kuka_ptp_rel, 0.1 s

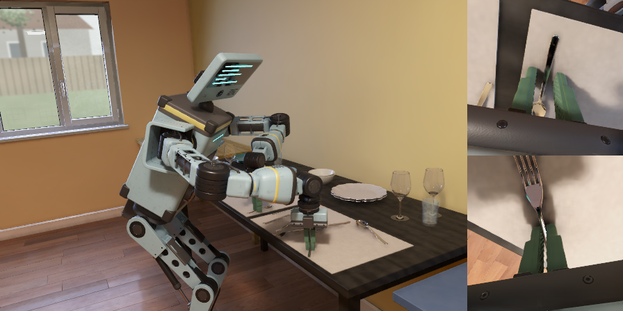R joints 106 54 -87 88 -99 80 -51, 554 -355 17, 1 0 -100, 100 -7 1, 6. L joints 122 7 -111 117 -99 71 -30, 327 -17 17, 0 0 -100, -62 79 0, 22. Torso joints 362. Base. Camera 590 -1495 566, -23 95 -21, 97 22 -7

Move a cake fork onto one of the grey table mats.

R: PTP_REL {A1 0.76, A2 0.34, A3 0.37, A4 0.65, A5 0.39, A6 1.02, A7 0.19}
R: GRIP(0.0)
L: PTP_REL {A1 1.07, A2 0.49, A3 1.12, A4 0.81, A5 1.33, A6 0.71, A7 -0.11}
